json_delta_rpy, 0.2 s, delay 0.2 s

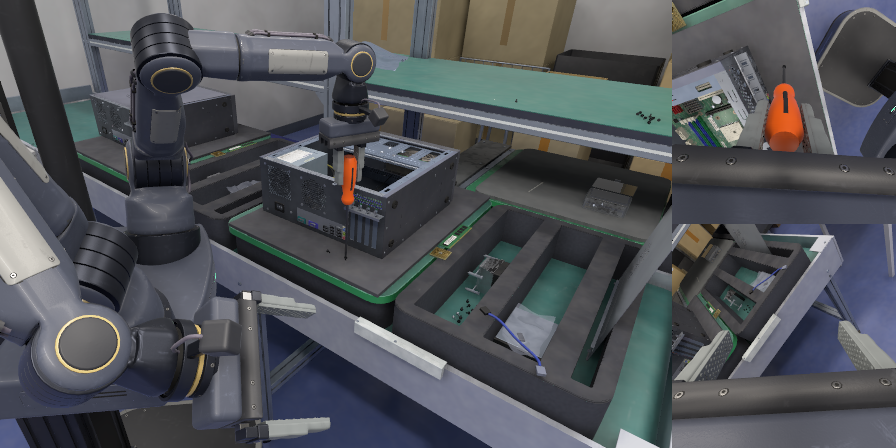R 351 -386 307, 83 32 -47, 5 -87 -50, 110. L 461 95 319, 0 0 -100, -93 -37 0, 32. Camera 334 -728 672, 11 87 -49, 99 -12 2

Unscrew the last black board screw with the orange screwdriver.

{"right": {"position": {"x": -0.1, "y": 0.4, "z": 0.1}}, "left": {"position": {"x": -2.5, "y": 2.8, "z": -1.0}, "grip": 0.00}}
